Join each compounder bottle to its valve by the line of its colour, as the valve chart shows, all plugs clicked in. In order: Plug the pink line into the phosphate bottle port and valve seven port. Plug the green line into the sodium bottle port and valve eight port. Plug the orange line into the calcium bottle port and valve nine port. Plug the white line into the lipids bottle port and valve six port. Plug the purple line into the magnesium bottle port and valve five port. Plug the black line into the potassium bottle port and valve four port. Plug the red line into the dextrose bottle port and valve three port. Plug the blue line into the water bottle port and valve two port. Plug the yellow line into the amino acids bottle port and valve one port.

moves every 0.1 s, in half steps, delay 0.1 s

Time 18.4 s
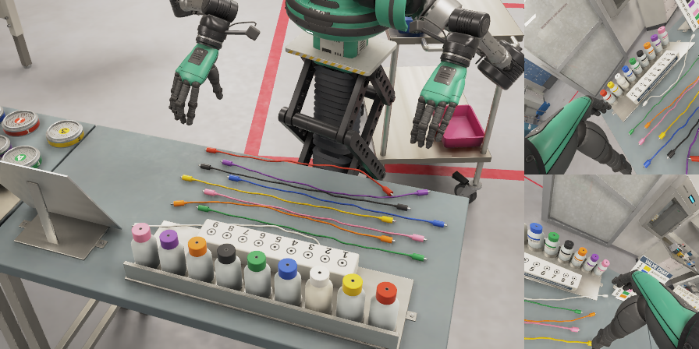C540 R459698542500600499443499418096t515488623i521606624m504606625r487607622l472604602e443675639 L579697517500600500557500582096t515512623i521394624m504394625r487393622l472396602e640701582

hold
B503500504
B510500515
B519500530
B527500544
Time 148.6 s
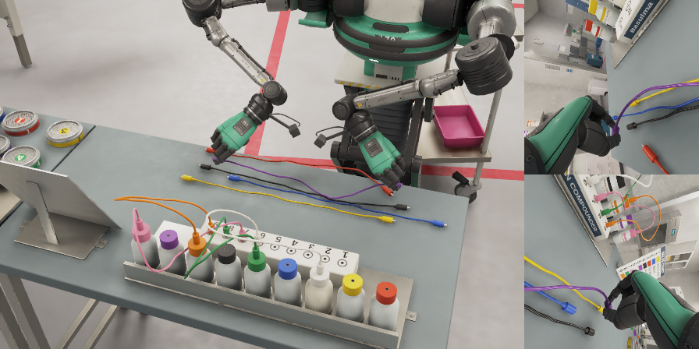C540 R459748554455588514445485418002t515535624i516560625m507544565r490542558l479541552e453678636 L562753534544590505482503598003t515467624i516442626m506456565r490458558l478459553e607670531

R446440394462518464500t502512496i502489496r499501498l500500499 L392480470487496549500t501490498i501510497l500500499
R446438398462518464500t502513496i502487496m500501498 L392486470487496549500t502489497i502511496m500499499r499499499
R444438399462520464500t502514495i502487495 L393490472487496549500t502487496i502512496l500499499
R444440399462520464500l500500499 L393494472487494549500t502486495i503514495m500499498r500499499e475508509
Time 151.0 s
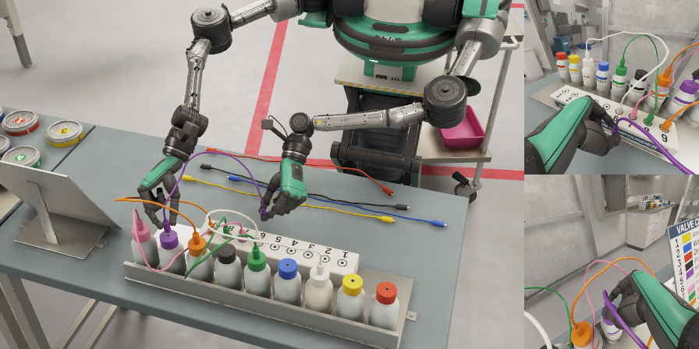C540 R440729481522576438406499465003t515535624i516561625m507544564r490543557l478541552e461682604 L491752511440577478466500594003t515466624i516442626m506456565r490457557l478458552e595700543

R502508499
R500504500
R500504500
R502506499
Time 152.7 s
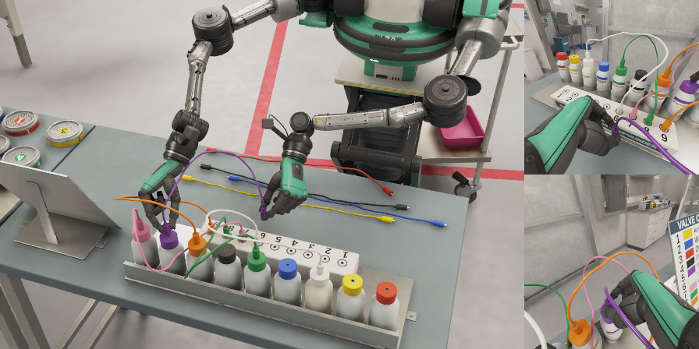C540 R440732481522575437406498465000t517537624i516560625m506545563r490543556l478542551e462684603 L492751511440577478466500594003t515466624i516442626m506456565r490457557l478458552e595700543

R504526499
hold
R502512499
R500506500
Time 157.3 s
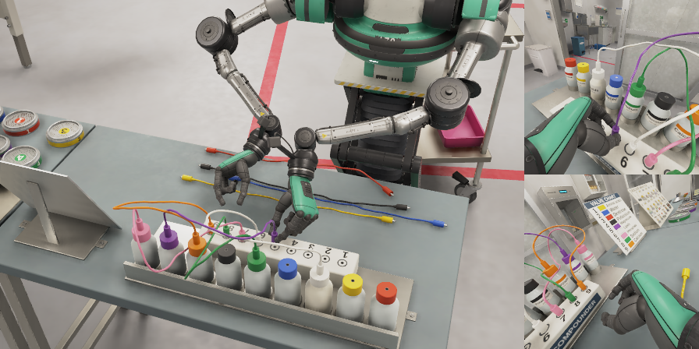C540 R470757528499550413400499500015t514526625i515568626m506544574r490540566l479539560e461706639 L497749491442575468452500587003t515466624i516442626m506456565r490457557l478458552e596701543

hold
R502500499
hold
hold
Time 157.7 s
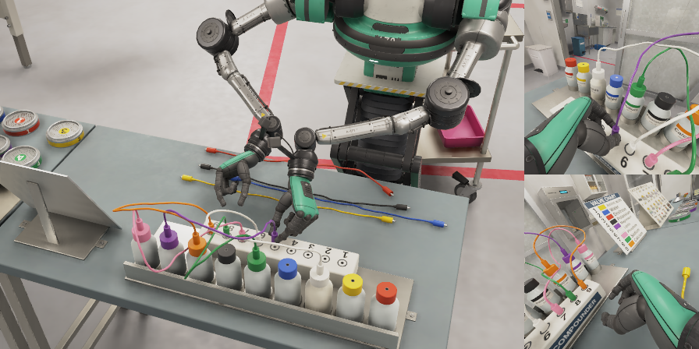C540 R471758527500550413400499500015t514526625i515568626m506544574r490540566l479539560e461707639 L497750491442575468452500587003t515466624i516442626m506456565r490457557l478458552e596702543

L500502500502500495500
L500506500506500492500
L500506500
L499506498
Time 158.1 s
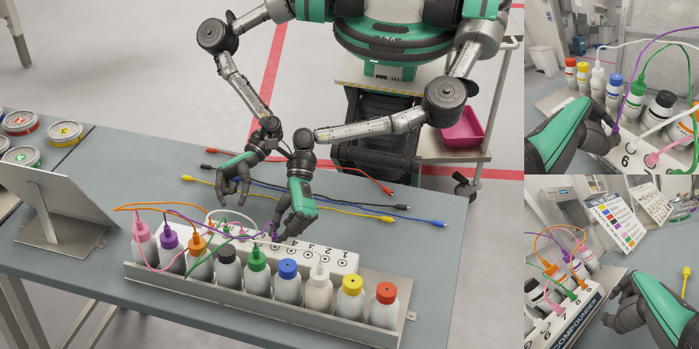C540 R471758527500550413400499500015t514526625i515568626m506544574r490540566l479539560e461707639 L497751491445578470451499587003t515466624i516442626m506456565r490457557l478458552e594701544

L500506500
L500506500
L502506499
L500506500
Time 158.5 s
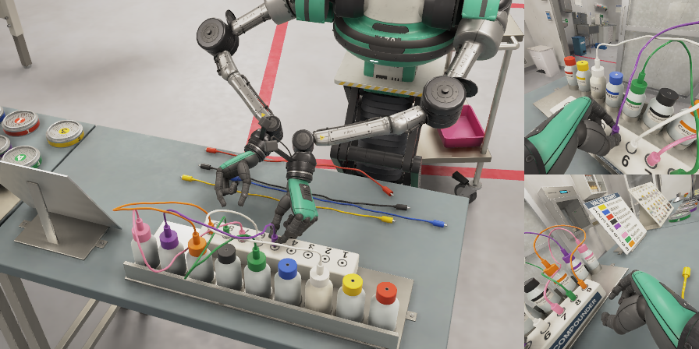C540 R471758527500550413400499500015t514526625i515568626m506544574r490540566l479539560e461707639 L497752491445578470452499587003t516466624i516442626m506456565r490457557l478458552e594702544

hold
R500500500500502500500 Lt500491498i502509497
Lt500490497i502511496m500499499
Lt500488497i502512496r500500499
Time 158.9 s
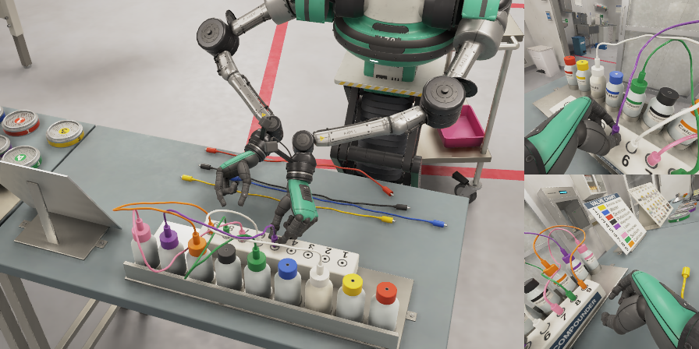C540 R471758528499550413400499501015t514526625i515568626m506544574r490540566l479539560e461707639 L497752491444577470452499587003t516466624i516442626m506456564r490457557l478458552e594702544

Lt500485495i502515494
L501506502t501476491i504523490
L501510502t502471487i506529486
L501514502
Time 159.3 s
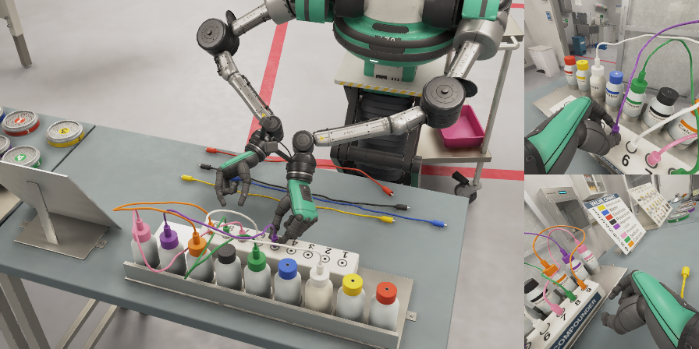C540 R471758528499550413400499501015t514526625i515568626m506544574r490540566l479539560e461707639 L497752491444577470451500587002t516465624i516442626m506455564r490457557l478458552e594702544

L501518502m500500499l500500499
L499522503
L499524503
L499522503
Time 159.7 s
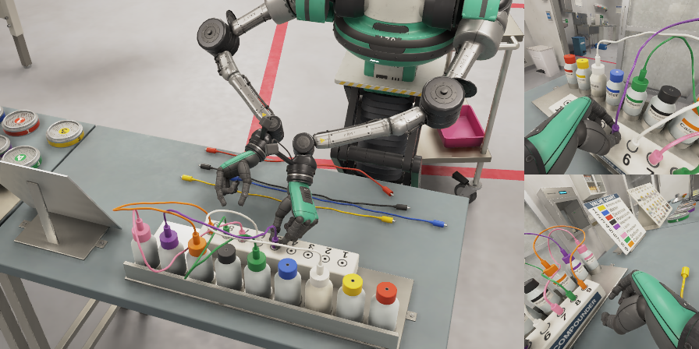C540 R471758528499549413400499501015t514526625i515568626m506544574r490540566l479539560e461707639 L497754491444577469451500587001t517464624i516442626m507455563r490457556l478458551e593703545

hold
L499512503
L500506500t500473488i506530485
L500502500e499492496
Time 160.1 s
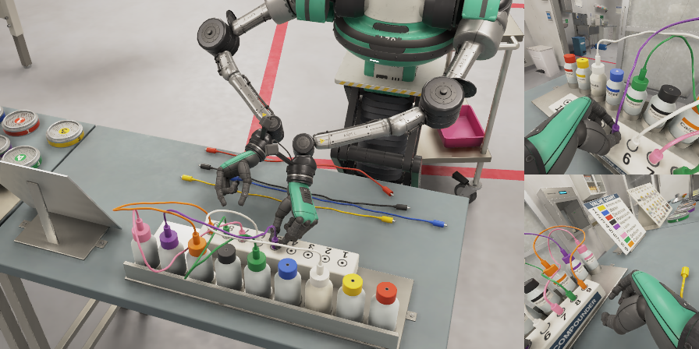C540 R471758528499550413400499501015t514526625i515568626m506544574r490540566l479539560e461707639 L497754491444577469451500587001t517464624i516442626m507455563r490457556l478458551e594703545

L500496500
hold
Lt500475489i505528487
Lt499483494i504520492r500499499
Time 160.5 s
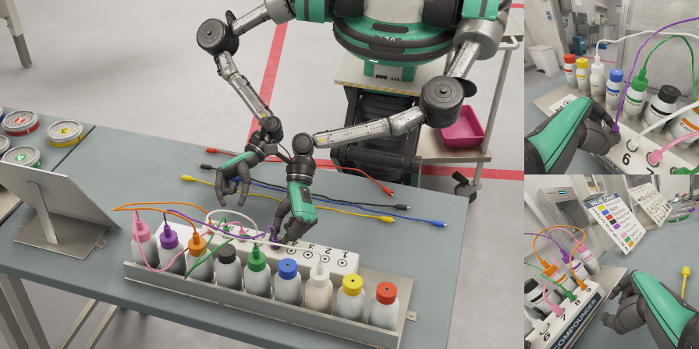C540 R471758527499550413400499501015t514526625i515568626m506544574r490540566l479539560e461707639 L497754491445578470451500587001t516465624i516442626m507455563r490457556l478458551e594702544

Lt498488496i502515495
hold
Lt501484495i500518493
Lt502487496i502515494
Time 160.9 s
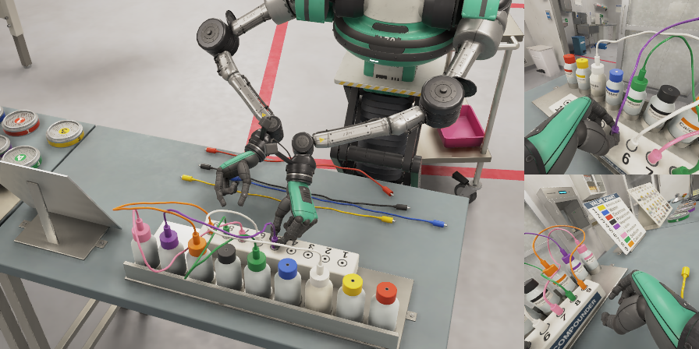C540 R471758528499550413400499501015t514526625i515568626m506544574r490540566l479539560e461707639 L497754491445578470452499587002t513465624i516442626m507455563r490456555l478458551e594702544

L504498499
hold
Lt502485495i502516494
Lt503481494i503518493
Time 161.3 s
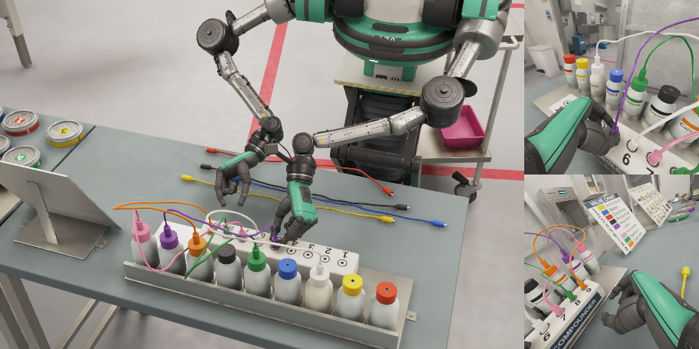C540 R471758528499550413400499501015t514526625i515568626m506544574r490540566l479539560e461707639 L497754491445578470452499588002t514466624i516442626m507455563r490456555l478458551e594702544

Lt503484495i503515494
R499498503503498503500 Lt501491497i501509497
R496494508512494509500e498494511 L502500499t500499500i500501500
R493490517522488516500 Lt500501500i500499500
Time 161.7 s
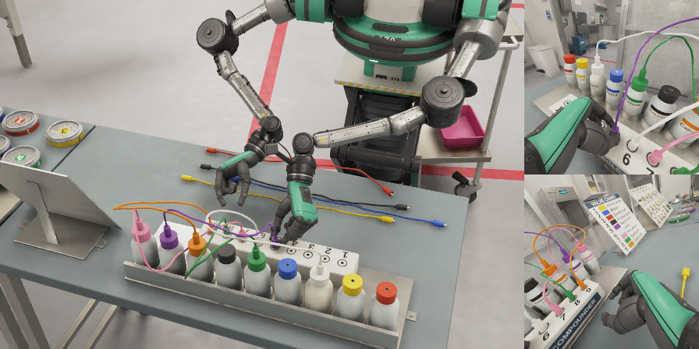C540 R470758528499552415400497499015t514526625i515568626m506544574r490540566l479539560e461706640 L497754491445578470452499587004t514467624i516442626m507455563r490456555l478458551e594702544

R487488530531484523500 L503500501t500501500i500499500
R481486536539480527500 L508496506t500502500i500498500
R478486540542480530500 L518488511t499502500i499497500
R478486540542480530500 L525484517501502496500t500506499i499492499m500500502r500501502l500501501
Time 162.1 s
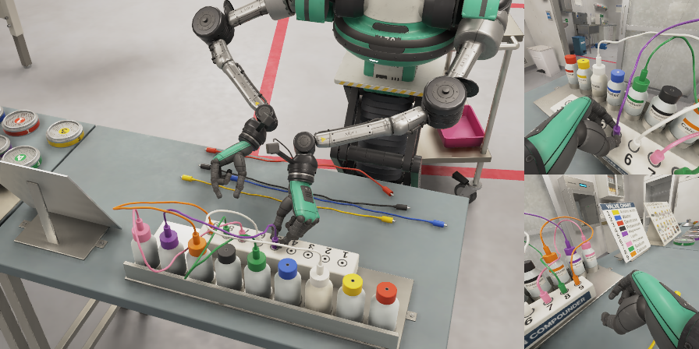C540 R466756537497575434404479481015t514526625i515568626m506544574r490540566l479539560e457697644 L500752492445578470451500587008t514470625i515439626m507455563r490456556l478458551e596702543

R478488541542480530500 L525486523503506484500m500501507r500503504l501502505
R476488540542478530500 L533490533505510471500t501503500i500495500m500501505r500502504l500502504
R476490540542478530500 L556492544506516458500i500499500m500501507r500501507l501501506
R476492540542480530500 L577494551508520449500m500500505r500501505e541478471
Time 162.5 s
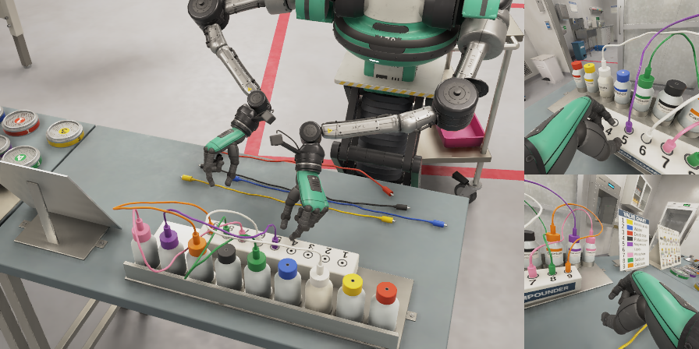C540 R462754545489588454413469462015t514526625i515568626m506544574r490540566l479539560e455688648 L508751498458587475458506591015t514474624i515432625m507456569r490459561l478460555e602700539

R478494540542480530500 L591496549508520444500m500500505r500501504l501500504e545474470
R478498541542480530500 L599498546507520442500r500500502l500500502e544476474
R480500541542480530500 L601502545509520442500r500500502e541480479
R480500541542480530500 L600504544509522442500e538480482
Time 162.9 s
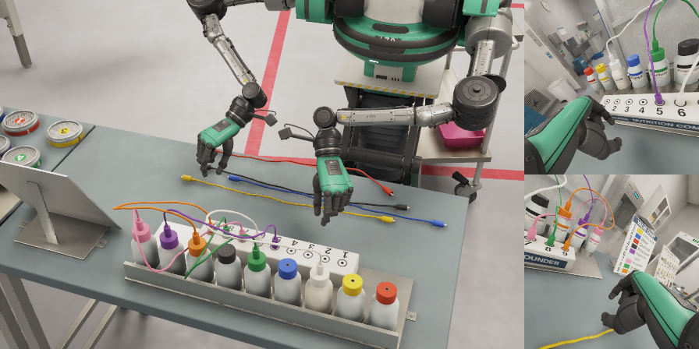C540 R457754554474594480427467441015t514526625i515568626m506544574r490540566l479539560e454683651 L529751508492598483476515596014t514474624i515433625m507456574r490460565l478461559e611696534

R481504543542480530500 L600510544510522444500e535482486
R484508544542478530500 L602512545510520444500e532484489
R488512544542478530500 L601514545509520442500e525484491
R492516545542480530500 L597518549509520442500e511470490
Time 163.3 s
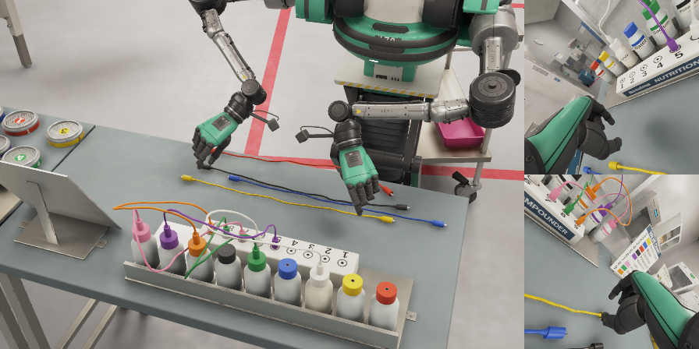C540 R452756565453588505446475420015t514526625i515568626m506544574r490540566l479539560e455681653 L554753519533593487500514599014t515474624i515433625m507456574r490460566l478461559e618692531

R496518544542480530500 L594524552507522442500e494452489
R499520540540480529500 L586526553508520444500e477450493
R504522535539480527500 L570528550509518446500e464468500
R507520527536484524500 L551528544508516451500e460494507
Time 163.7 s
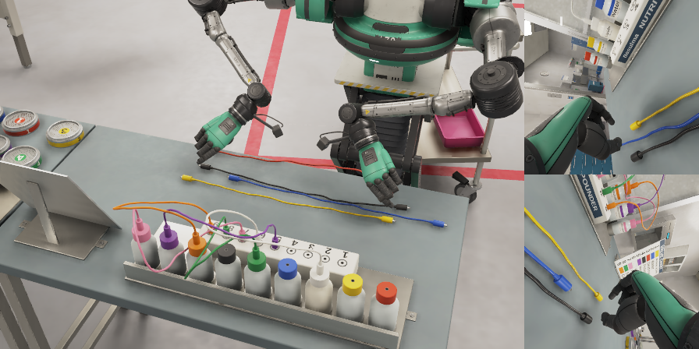C540 R451759573436575519459488409015t514526625i515568626m506544574r490540566l479539560e455683652 L570758528561578485516507599014t515474624i515433625m507456574r490460566l478461559e615684530

R507516519528488520500 L531524536506514462500e461500509
R504508511518492515500 L517518526504508475500e465498510
R505508507511494507500 L510512516504504486500e475498507
R503502503 L503506508502502493500
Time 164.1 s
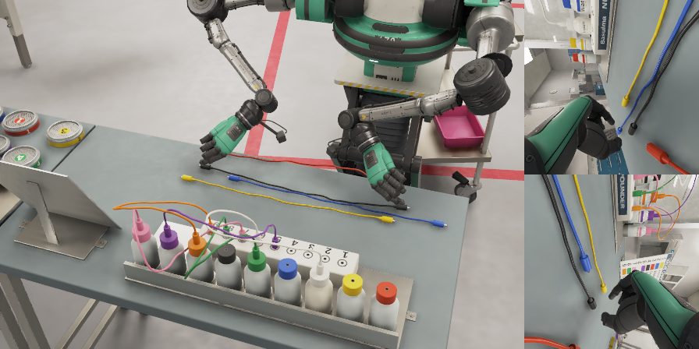C540 R452761576427564525466498406015t514526625i515568626m506544574r490540566l479539560e455687651 L576761533574565482523500597014t515474624i515433625m507456574r490460566l478461559e609684532

hold
R500498500500500500500
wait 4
R500500500 L499500503
hold
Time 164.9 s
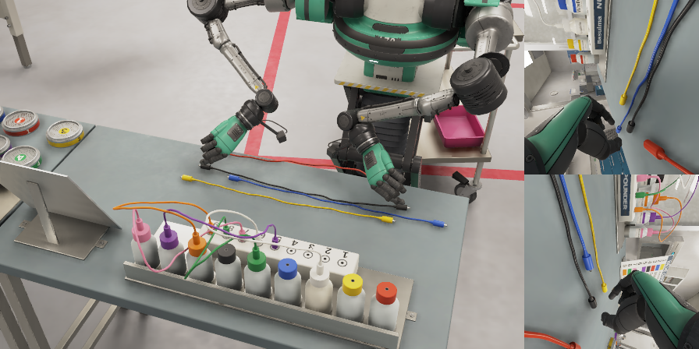C540 R452761576427564525467499406015t514526625i515568626m506544574r490540566l479539560e455687651 L575761534575564482524500597014t515474624i515433625m507456574r490460566l478461559e608684532

hold
hold
R503516501 L500514500
R503530503 L499530498500498500500
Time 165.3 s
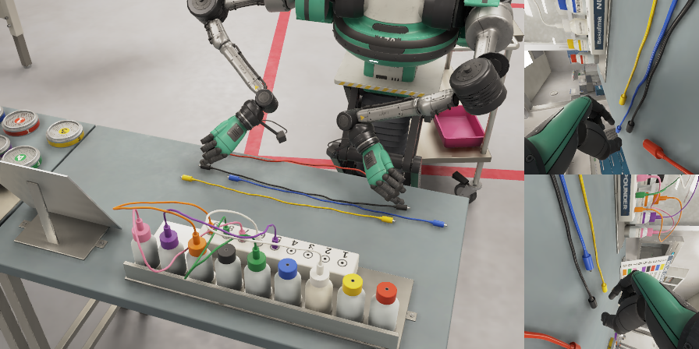C540 R452762576427564525467499406015t514526625i515568626m506544574r490540566l479539560e455688650 L575762534575564482524500597014t515474624i515433625m507456574r490460566l478461559e608684532

R501538504 L501540497500496500500
R499536503501500502500 L502536499500496500500
R500526500 L500526500
R500514500 L500514500500498500500
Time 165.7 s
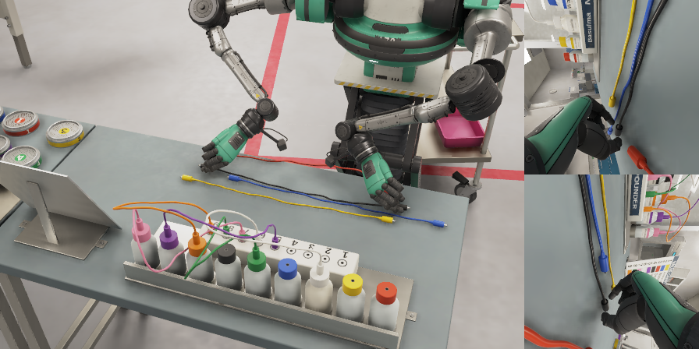C540 R452769577427563525467499406015t514526625i515568626m506544574r490540566l479539560e456692649 L575770534575564484521499598014t515474624i515433625m507456574r490460566l478461559e606689533

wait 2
Rt501500500 L500500500
R500500500
Rt500504500i500496500 Lt501497500i500502500
Rt501506500i501494500 L500500500500502500500t501495500i500504500
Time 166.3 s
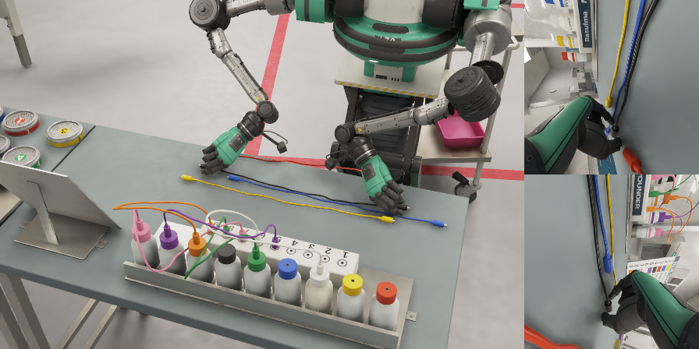C540 R452770577427563525467499406014t514526625i515567626m506544574r490540566l479539560e456693649 L575770534575564484521500598013t515473624i515433625m507456574r490460566l478461559e606690534

R502500499500498500500i501493500 L497500499t500495500i500504500
Rt501505500i501493500 L497500499500502500500t500495500i500504500
Rt500505500i500493500 Lt500495500i500505500
Rt500505500i501492499 Lt500495500
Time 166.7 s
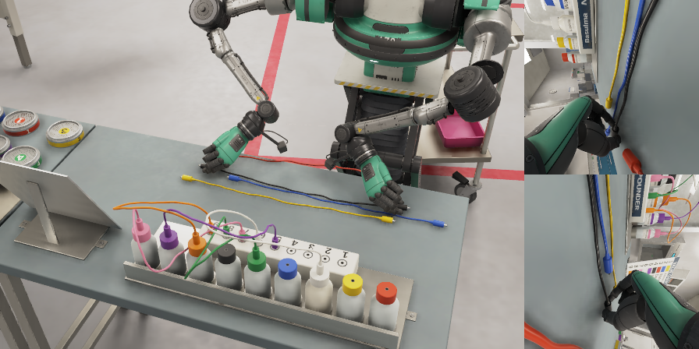C540 R453770577427563524468499405005t515533625i515561626m506544574r490540566l479539560e456692649 L575770533575564483522500598005t515467625i515438626m507456574r490460566l478461559e606690534

Rt500501500i501494499 Lt501495500i501505500
R498502501t501506498i502491497m500500499l500500499 Lt500499499i500502499
Rt501512496i502486495m500500497r500500497l500500497 Lt501494498i501508498m500500499r500500499l501500499
Rt502516494i503483493 Lt501488496i502513496m500500497r500500497l501500497
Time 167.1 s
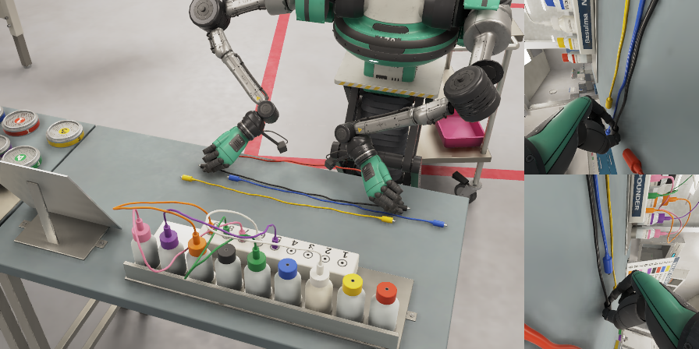C540 R452770576427563524468499405003t515534625i516558626m506544573r490540565l479539559e456692649 L575770533575564483522500598003t515465624i515439626m507456574r490460566l479461559e606690534

R501500502m500500497r500500497l501500497 Lt501492497i501509497
R503494503t502516495i503483494m500500497r500500497l501501497 L501492502t501491497i502509497m500500497r500500497
R506484504m500500497 L500482506t501493498i501508498m500500497r500500497l500500498
R508468504t501511497i502488496m500500497r500500497l500500498 L497468510t501494498i501506498m500500497l500500498e499478496
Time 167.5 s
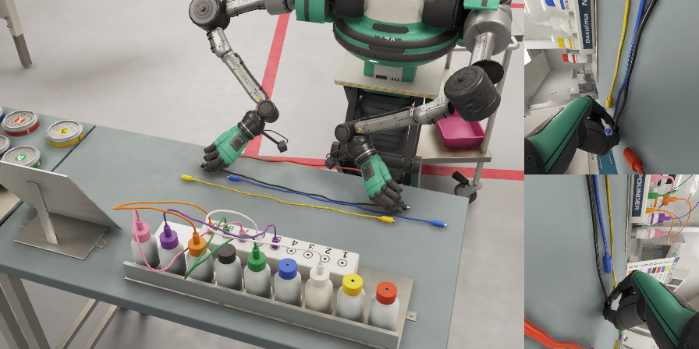C540 R453768577427563524468499405002t515534624i516558626m506544569r490540561l479540555e456692649 L575769534575564483522499598002t515465624i516440625m507456570r490460562l479460556e606689533

R511456507t501507498i501492498m500500497r500501497l500500498 L496458512m500500497r500500497l500500498e494468496
R511454507t501508498m500500497 L494454513m500500497l500499498e489464498
R510460505m500500497l500501499 L493460511500500500500m500500497r500499498e489464498
R504474501r500501499 L496474506e491474499
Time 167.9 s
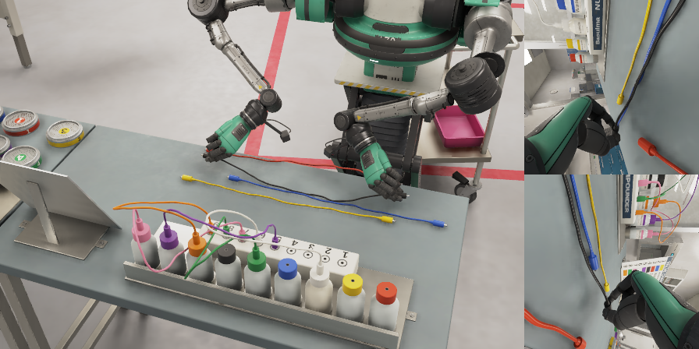C540 R455759578427564524468499405003t515533625i516558626m507544565r490541558l479540553e455687651 L574760536575564483522500597002t515465624i516440625m507456566r490459559l479460553e605682533

R502490499
Lr499499499l500499499
hold
R501498497499500498500 L500498500501500502500
R501488485494504494500 L494494496499498509500
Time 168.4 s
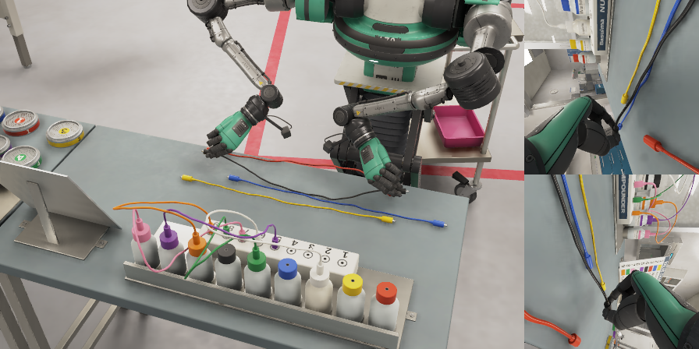C540 R455759578427564524468499405003t515533625i516558626m507544565r490542558l479540553e455686651 L574759536575564483522500598002t515465624i516440625m507456565r490459558l478459552e604681533

R503476467488506485500 L485490488498494518500
R508458438481510477500 L473484478498492530500
R512442413475514471500 L464478470497490539500
R515430397471516466500 L456478465497488546500
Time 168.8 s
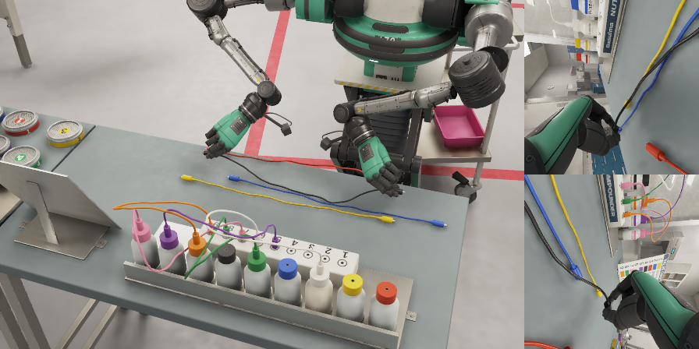C540 R457753569436574521462494408003t515533625i516558626m507544565r490542558l479540553e455686648 L569757534565575485518504598002t515465624i516440625m507456565r490458558l478458552e609678531

R518426394470516464500 L453480463499486545500
R518426392471516466500 L451482462499488545500
R518428392471514466500 L449484463497488546500e523492494
R518430392471514466500e507524434 L450486465497488546500
